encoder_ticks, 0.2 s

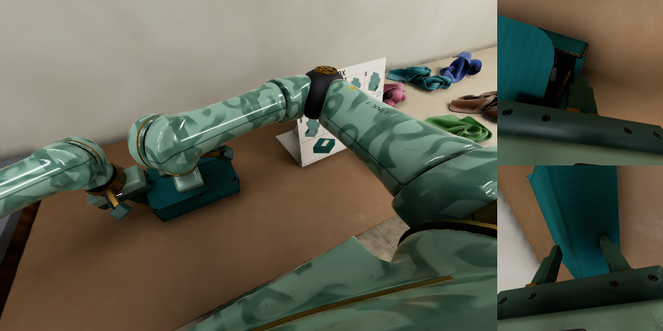R joints 94 14 -88 116 100 -121 51, 454 -5 171, 46 -1 -89, -89 0 -46, 60. L joints 85 41 -87 111 102 -92 100, 474 130 92, 11 -15 -98, -1 99 -16, 0. Torso joints 278. Base. Head -25 52. Camera 158 -32 526, 56 -26 -79, -42 -91 0
3115,2213,1043,3372,3183,666,2629,60,3020,2513,1055,3316,3208,998,3183,0,278,0,0,2048,1764,2640

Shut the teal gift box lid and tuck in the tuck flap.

3067,2217,1053,3322,3116,694,2557,60,3017,2510,1052,3308,3206,998,3179,0,278,0,0,2048,1766,2640
